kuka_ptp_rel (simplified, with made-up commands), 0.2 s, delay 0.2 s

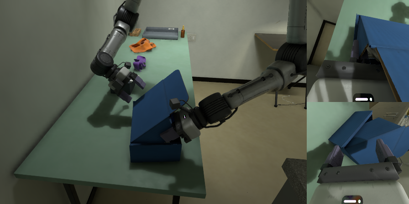R joints 4 28 -36 88 77 -79 -12, 295 -134 934, -38 67 -64, -34 55 77, 88. L joints -9 17 -25 91 48 -30 -46, 392 112 916, 56 -57 -60, -72 -69 -1, 2. Torso joints 633. Base. Camera 766 390 1355, -62 -55 -56, -67 74 1

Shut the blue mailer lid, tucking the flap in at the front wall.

R: PTP_REL {A1 4.57, A2 -4.52, A3 -2.18, A4 -8.81, A5 0.02, A6 -2.41, A7 -4.61}
L: GRIP(0.0)
